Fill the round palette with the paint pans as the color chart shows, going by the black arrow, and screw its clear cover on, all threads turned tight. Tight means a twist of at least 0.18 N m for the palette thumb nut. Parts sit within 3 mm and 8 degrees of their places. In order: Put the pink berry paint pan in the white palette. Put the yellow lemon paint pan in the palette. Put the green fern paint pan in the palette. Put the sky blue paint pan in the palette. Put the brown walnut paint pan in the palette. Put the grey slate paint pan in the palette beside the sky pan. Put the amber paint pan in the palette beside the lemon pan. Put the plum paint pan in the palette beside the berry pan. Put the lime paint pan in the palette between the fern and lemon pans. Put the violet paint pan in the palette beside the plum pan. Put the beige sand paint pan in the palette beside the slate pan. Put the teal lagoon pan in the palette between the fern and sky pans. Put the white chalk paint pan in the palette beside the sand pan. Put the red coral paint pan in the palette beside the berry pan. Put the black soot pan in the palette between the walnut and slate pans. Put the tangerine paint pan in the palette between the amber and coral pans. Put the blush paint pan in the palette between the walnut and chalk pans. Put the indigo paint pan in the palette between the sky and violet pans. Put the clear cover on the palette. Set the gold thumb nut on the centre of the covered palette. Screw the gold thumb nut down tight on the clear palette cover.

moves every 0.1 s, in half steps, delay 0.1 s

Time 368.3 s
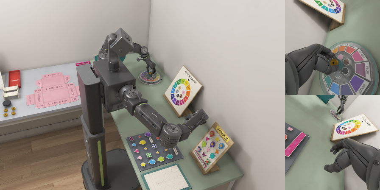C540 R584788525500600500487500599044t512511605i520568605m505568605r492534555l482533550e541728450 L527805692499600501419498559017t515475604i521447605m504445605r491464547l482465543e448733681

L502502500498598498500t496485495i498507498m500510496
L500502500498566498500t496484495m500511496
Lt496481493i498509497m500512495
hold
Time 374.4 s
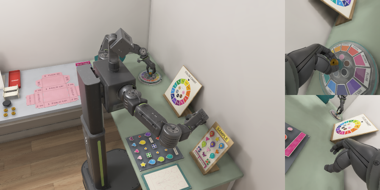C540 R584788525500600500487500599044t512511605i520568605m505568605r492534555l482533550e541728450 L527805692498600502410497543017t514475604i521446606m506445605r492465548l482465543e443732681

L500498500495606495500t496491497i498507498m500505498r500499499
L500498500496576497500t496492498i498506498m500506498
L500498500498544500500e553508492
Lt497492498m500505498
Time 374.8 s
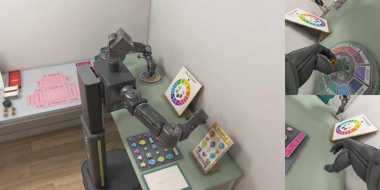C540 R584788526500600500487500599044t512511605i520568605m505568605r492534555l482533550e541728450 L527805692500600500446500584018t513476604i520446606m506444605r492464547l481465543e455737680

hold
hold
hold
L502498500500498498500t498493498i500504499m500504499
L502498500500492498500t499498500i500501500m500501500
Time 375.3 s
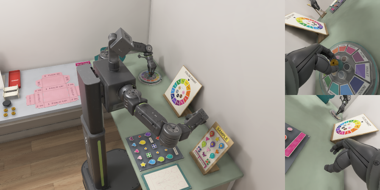C540 R584788526500600500487500599044t512511605i520568605m505568605r492534555l482533550e541728450 L527805692500600500451500587018t513476604i520446605m506445605r492464547l481465543e458737679

L502496500500472500500t500501500i500499500m500499500
L502496500500446500500t500501500i499498500m500499500
L500496500500412500500t500502500i499498500m500498500e425476509
L498498500500388498500t500502500i499498500m500497500
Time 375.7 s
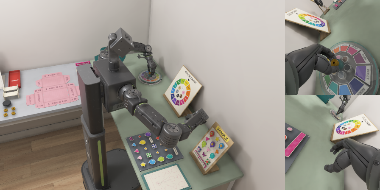C540 R584788526500600500487500599044t512511605i520568605m505568605r492534555l482533550e541728450 L528805693500600501440499580022t513478605i520444606m506443605r492464547l481465543e455736680

L496498499498380498500t499506500i500493500m500494500r500500501l500500501
L496498497499384496500r500501503l500502502
L499496496499390496500r500502506l501502505
L501496494499398496500r500501504l500501503
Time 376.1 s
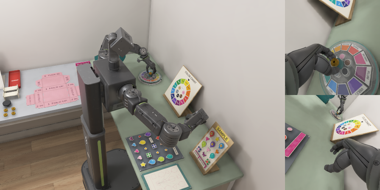C540 R584788526500600500487500599044t512511605i520568605m505568605r492534555l482533550e541728450 L527805693498600501404498529032t513483605i520438606m506438605r492464548l481465544e442731681

L502496492497402495500e482494498
L501496494499396496500m499500500r500500502l500500501
L500496498501386496500
L503494505503372496500r500501503l501501503
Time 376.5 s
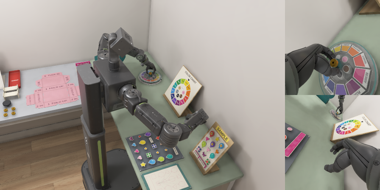C540 R584788526500600500487500599044t512511605i520568605m505568605r492534555l482533550e541728450 L527806692498600499404498474035t512484605i520436606m506437605r492465552l481466547e438729681

L503494505503364495500
L503494505505358497500e580516500
L502496502505358497500r500500501e605508495
L500498498502360500500e627476489
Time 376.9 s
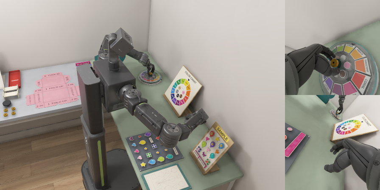C540 R584788526500600500487500599044t512511605i520568605m505568605r492534555l482533550e541728450 L527805692500600499445499416035t512484605i520436606m505437605r492466555l482467550e444732681

Re500500500 L499500496502364500500e650436476
L498496500502374502500e650416464
L497490505504388503500e634420456
L496488507504414503500e600444459
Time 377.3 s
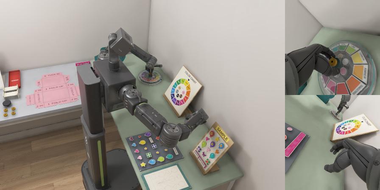C540 R584788526500600500487500599044t512511605i520568605m505568605r492534555l482533550e541728450 L528806691501600498518498402035t512484605i520436606m505437605r492466555l482467550e465726678

L497490505504448503500e561468472
hold
hold
L498498500500496500500
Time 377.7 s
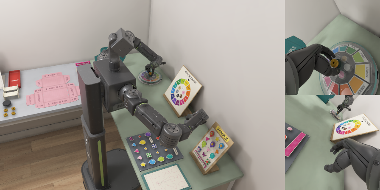C540 R584788526500600500487500599044t512511605i520568605m505568605r492534555l482533550e541728450 L528805692500600500552500415035t512484605i520436606m505437605r492466555l482467550e477718674

hold
hold
L498500500500502500500t500497500i500504500m500502500
L496500501500504500500t500494500i500507500m500505500
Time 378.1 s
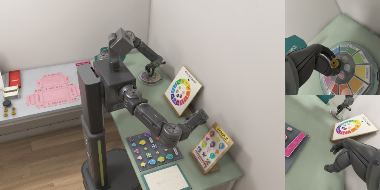C540 R584788526500600500487500599044t512511605i520568605m505568605r492534555l482533550e541728450 L528805692500600500554500416035t512484605i520436606m505437605r492466555l482467550e478718673

L496500501500506500500i500507500m500505500
L496500501500506500500t500495500i500506500m500505500
L498500500500510500500i500503500
L498502500500518500500t501490497i499507498m500505498r500500499
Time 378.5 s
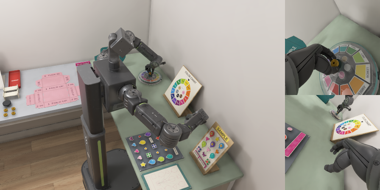C540 R584788526500600500487500599044t512511605i520568605m505568605r492534555l482533550e541728450 L528805693500600500551500414022t513479605i520444606m505443605r492466555l482467550e477718674

L498502500500536500500t502480493i498511496m500509496r500500497l500500498
L496502499500556500500t502480493
L496502499500586500500i499510497m500508497l501500498e434500525
L496502499498612500500t501479492i499511496m500509497r500500498l501499498e395522536
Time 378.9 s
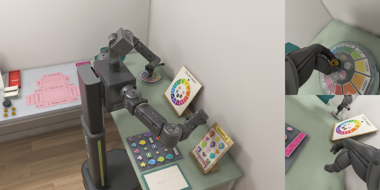C540 R584788525500600500487500599044t512511605i520568605m505568605r492534555l482533550e541728450 L528805692500600500531500405017t514476604i519446605m505445604r492466553l482467548e475717675

L496500499498630500500t501477491i499513496m500510496r500500498e368552538
Re504500503 L496500499500636498500t501476491m500511496r500500498l500500498e353564531
L496498501502640498500t500478491r500500498l500500498
Re505498503 L496500501502638498500t500479492i498512496m499510496r500500498e384538507
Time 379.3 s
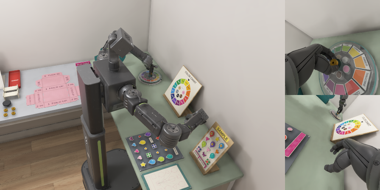C540 R584788526500600500487500599044t512511605i520568605m505568605r492534555l482533550e541728450 L528806692500600499462499407016t514475604i521447605m505445604r492466551l483467546e456723680

L496500501502634498500t500482494i498509497m499508497r500500498l500500498
L496500501500628498500t500486496i498507498m500506498r500499498
L497500504501616496500t500488497m500505499l500499499
L497498504501602496500t500490497i498507498m500506498l500499499e494500501
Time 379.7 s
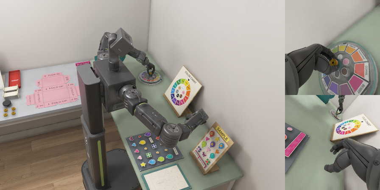C540 R584788526500600500487500599044t512511605i520568605m505568605r492534555l482533550e541728450 L527806692498600499409498458017t512475604i520446605m505444605r492466548l482467544e441727681

Re502500500 L499498506501594496500r499499499e498522500
L499500506501598496500t501490497i499507498l500499499
L499500504499606496500t500486496i499509497m500507498
L500500502497618495500t500483494i498511496m500508497r500499499
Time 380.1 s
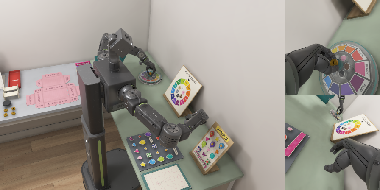C540 R584788525500600500488500599044t512511605i520568605m505568605r492534555l482533550e541728450 L527806692498600501401498511018t514475604i520446605m505445604r491465547l482465543e440729681

L500498502496628497500t499481493i498512496m500509497
L502498500496624497500
L502498500496608497500t499481493m500510497
L500498498496576497500m500510496e574512489
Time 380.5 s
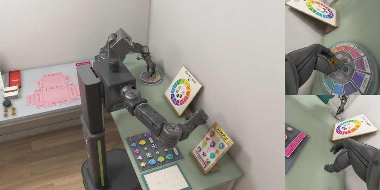C540 R584788526500600500487500599044t512511605i520568605m505568605r492534555l482533550e541728450 L527806693499600501430498571017t514475604i521446605m505445604r492464547l482465543e449735681

L500498498498544498500
Lt498483494i498511497m500509497
Lt498484495i498510497m500507498
Lt498486495i498509497
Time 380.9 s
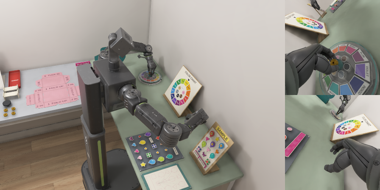C540 R584788526500600500487500599044t512511605i520568605m505568605r492534555l482533550e541728450 L527806693501600501451500587017t514475604i521447605m505445605r492464547l482465543e458736679

Lt498487496i498508498m500506498
Lt499492498i499505499m500504499
L502498500498498500500t500497500i500501500m500501500
L502498500498490500500t501500500i500499500m500499500
L502496498500468500500t500501500i500499500m500498500
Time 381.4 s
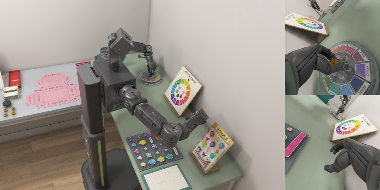C540 R584788526500600500487500599044t512511605i520568605m505568605r492534555l482533550e541728450 L527805692501600500451500587019t514477605i521446606m505444605r492464547l482465543e458736679

L500496498500442500500i500498500m500498500
L498496498500410500500t499502500i500498500m500497500
L498498500500386500500t499505500i500492500m500494500r500500501l500500501
L498498500500380498500t499507500i499492499r500501503l500501503e420468504
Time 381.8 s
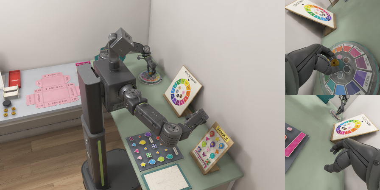C540 R584788526500600500487500599044t512511605i520568605m505568605r492534555l482533550e541728450 L528805693499600501424499565024t513479605i521443606m505442605r492464547l482465543e451735680

Re502504502 L498496498499384496500t499505500i499494499r500502506l501503504
L499496496499392496500i499498500r500500504l500501503
L499496494497400495500r500500502
L501496494497402495500i500501500r500500502l500500501
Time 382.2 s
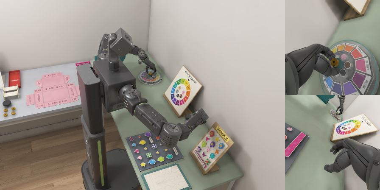C540 R584788526500600500487500599044t512511605i520568605m505568605r492534555l482533550e541728450 L527806693498600501400498506035t513484605i520436605m505437605r492465552l482467546e440730681

L501496494499396496500l500500501
L502496498501384496500l500500501
L504494503503372496500r500500502l500500501
L503494505505364497500l500500501
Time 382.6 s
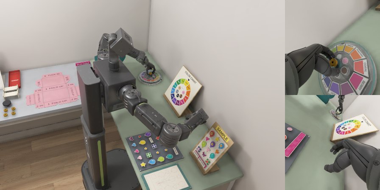C540 R584788526500600500487500599044t512511605i520568605m505568605r492534555l482533550e541728450 L527806692498600499414498449035t512485605i520437605m505437605r492466553l482467548e438729681

L503496505505358497500l501501502
L500498502504356499500e601516494
L500500498502358500500e627480487
Re502500502 L499500496500364500500e650434474
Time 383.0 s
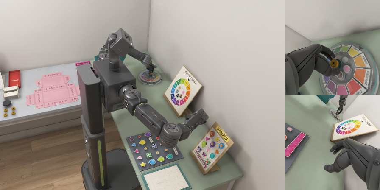C540 R584788526500600500487500599044t512511605i520568605m505568605r492534555l482533550e541728450 L528805692500600499474499403035t512485605i520437605m505437605r492466555l482467549e449732681

L498494500504376503500e651414462
L495490505505390503500e632424456
L496488507504418503500e596448461
L497490505502450500500
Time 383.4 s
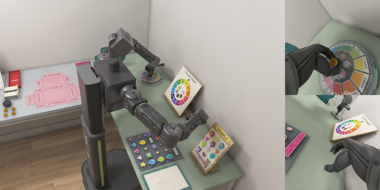C540 R584788526500600500487500599044t512511605i520568605m505568605r492534555l482533550e541728450 L528806692501600500540499408035t512485605i520437605m505437605r492466555l482468550e471722677

hold
hold
hold
hold
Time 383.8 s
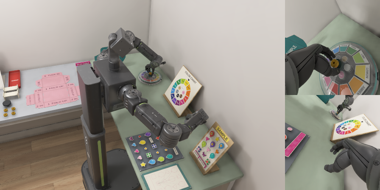C540 R584788526500600500487500599044t512511605i520568605m505568605r492534555l482533550e541728450 L528805692501600500553500415035t512485605i520437605m505437605r492466555l482468550e477718674

L498500500500502500500t500497500i500502500m500502500
L496502499500504500500t500495500i500504500m500505500
L496502499500506500500t500495500i500504500
L496500499500506500500t500495500i500504500m500505500
L498500500500510500500t500496500i500504500m500505500
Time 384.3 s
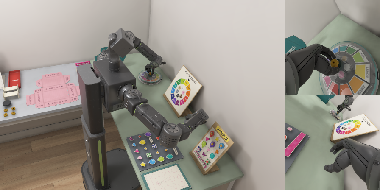C540 R584788526500600500487500599044t512511605i520568605m505568605r492534555l482533550e541728450 L528805692501600500552500414026t513480605i520441605m505442605r492466555l482468550e477718674

L498500500500516500500t500496500i500504500
L498502500500534500500t500496499i500501500m500502499
L498502502500556500500t501483495i499507498m500508497r500500499l500499499
L496502499500588500500t503471487i498513495m500514493r500500497l500500498e438502524
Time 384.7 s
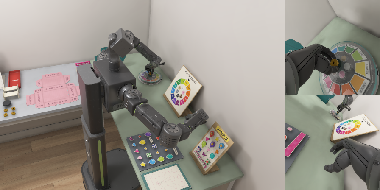C540 R584788526500600500487500599044t512511605i520568605m505568605r492534555l482533550e541728450 L528805692501600500541500409020t513477605i520444605m505444605r492466555l482468550e476718674

L496502499500612500500t503468485i498515495m500515493e399522534
L496500499500630500500t503468485m499516493l501500498e368550538
L498500500500636500500t502470486r500500498l501499498e355562531
L498498502502640498500t502473488m499516494r500500498
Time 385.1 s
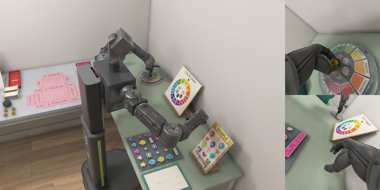C540 R584788525500600500487500599044t512511605i520568605m505568605r492534555l482533550e541728450 L528806692500600499481499402016t514474604i520446605m505445605r492466552l483467547e462720679

Re502502502 L495500503502638498500t501477490i498512496m500513495r500500498l500500498e384538507
L496500501500634498500t500480492i499509497m501510496r500500498l500500498
L496500501500628498500t499484495i499507498m500508497r500500498
L498500502501616496500t498487496i499505499m501507498r500500498l500499498
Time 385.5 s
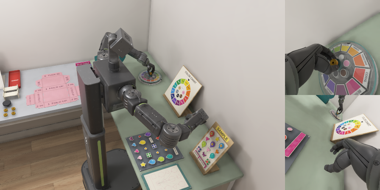C540 R584788526500600500487500599044t512511605i520568605m505568605r492534555l482533550e541728450 L527806692498600499418498443017t514475604i520446605m505445605r492466550l482467545e443727681

L499500504501602496500t499488497m500507498e491500502
Re502500500 L499498504501594496500m500508497r499499499e498522500
L499500504501598496500t500487496l500499499
L499500504498606498500t500486495r500499499
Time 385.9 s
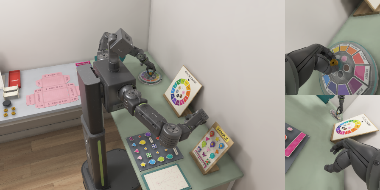C540 R584788525500600500487500599044t512511605i520568605m505568605r492534555l482533550e541728450 L527806692498600501400498497018t513476604i519445605m505445605r492465548l482466543e440727681

L500500502496618497500r500499499
L502498500496628497500t499484495i499507498m500509497r500499499
L502498500495622495500t498480493i499510497m500511496
L502498498495608495500t499477491i499512496m500513495
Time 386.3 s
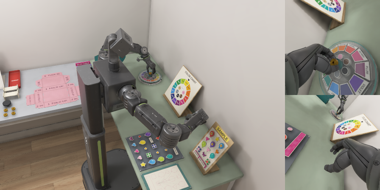C540 R584788525500600500487500599044t512511605i520568605m505568605r492534555l482533550e541728450 L527806693498600502419498559018t514475604i520445605m505445605r492464547l482465543e446733681

L500498498496576497500
L500498498498544500500t498479492i498510497m499512496
Lt498480492i498509497m499511496
Lt498481493i498508497m500510496
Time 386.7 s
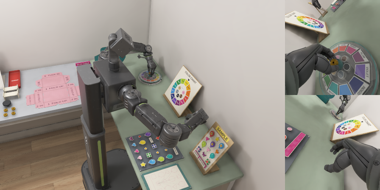C540 R584788526500600500487500599044t512511605i520568605m505568605r492534555l482533550e541728450 L527806693500600500449500586017t514475604i520446605m505445605r492464547l482465543e457737680

Lt498483494i499507498m500509497
Lt497484495m500508497
Lt498489497i500504499m500506498
L502498498500498500500t499497499i500501499m500502499
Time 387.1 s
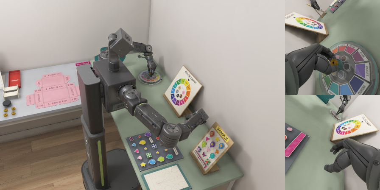C540 R584788526500600500487500599044t512511605i520568605m505568605r492534555l482533550e541728450 L527806693500600500451500587017t513475604i520446605m505445605r492464547l482465543e458738679

L502496498500490498500t501500500i500499500m500499500
L502496498500470498500t500501500i499499500m500499500
L500496498500442500500t500501500i499498500m500498500
L498498498500410500500t499501500i500497500m500497500e423478509
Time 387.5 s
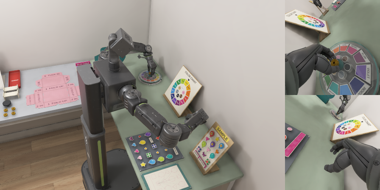C540 R584788526500600500487500599044t512511605i520568605m505568605r492534555l482533550e541728450 L528805693500600501443500582022t514478605i520444605m505444605r492464547l482465543e457737680

L498498498500386500500t499506499i500493500m500494500r500500501l500500501
L496496497498380498500t499507499i500493500m500494500r500500503l500501503
L496496497499382496500t499505500i500496500r500501503l500502505
L499496496499390496500r500502505l500501503
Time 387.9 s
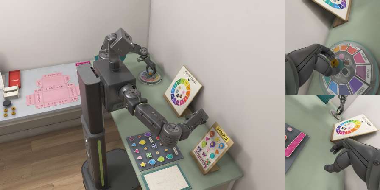C540 R584788526500600500487500599044t512511605i520568605m505568605r492534555l482533550e541728450 L527806693498600501406498535033t513484604i520437605m505438605r492464549l482466544e444733681

L501496494499396496500r500501503
L501496494499400496500r500499503l500500501
L501496496499394496500r500500502
L502496500501382496500l500500501
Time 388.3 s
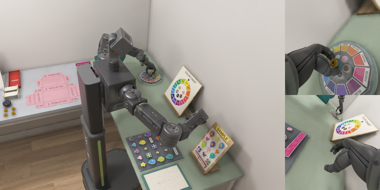C540 R584788526500600500487500599044t512511605i520568605m505568605r492534555l482533550e541728450 L527806692498600500403498478035t513485604i520437605m505437605r492465553l482466547e438730681

L504494503503370495500r500500501l500500501e540510502
L503494505503362495500r500500501l500500501
L504494503505358497500r500501502l501501502
L502496500502358498500r500501501e609504494
